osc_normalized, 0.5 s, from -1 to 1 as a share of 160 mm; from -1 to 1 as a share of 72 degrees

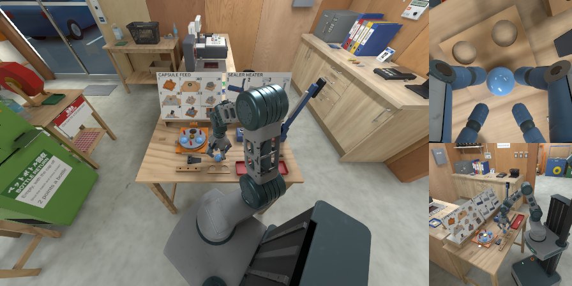R 270 -292 72, 0 0 -100, 85 -53 0, 54, tips 0 -37 157, 37 0 157, 0 36 157, -37 0 157. Base. Head -52 50. Camera -12 103 742, 40 -50 -77, -78 -62 0

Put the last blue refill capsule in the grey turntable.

[0.007, -0.014, -0.033, 0.000, 0.000, 0.000, 0.32, 0.000, 0.000, 0.000, 0.000, 0.000, 0.000, 0.000, 0.000, 0.000, 0.000, 0.000, 0.000, 0.000, 0.000, 0.000, 0.000, 0.000]
